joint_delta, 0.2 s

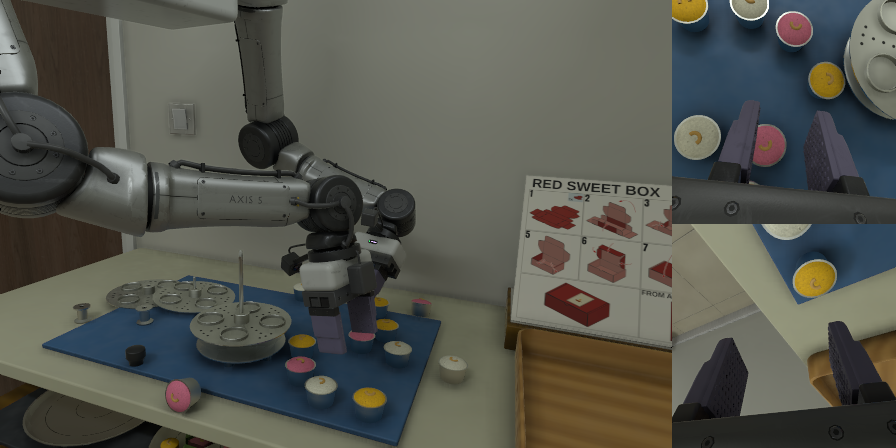R joints 21 1 -70 77 7 -79 69, 368 75 146, 25 0 -97, 0 100 0, 64. L joints -17 16 5 89 63 -84 74, 264 257 127, -2 -71 -70, -100 3 1, 37. Torso joints 704. Base. Camera 676 -398 426, -56 80 -23, 81 58 4

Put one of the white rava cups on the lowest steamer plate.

R463488469465430550542500 L562499498454462524538527 B500500500
